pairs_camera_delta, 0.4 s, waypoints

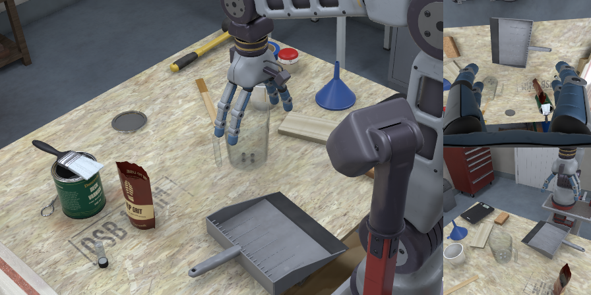R 63 -58 1298, 6 79 60, -74 45 -51, 126, tips 18 -74 147, 18 74 147, -18 74 147, -18 -74 147. Camera 1129, -7 -78 -63

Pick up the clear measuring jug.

position x=+40 y=-18 z=+79 rotation rx=-14.9 ry=+14.2 rz=+16.9
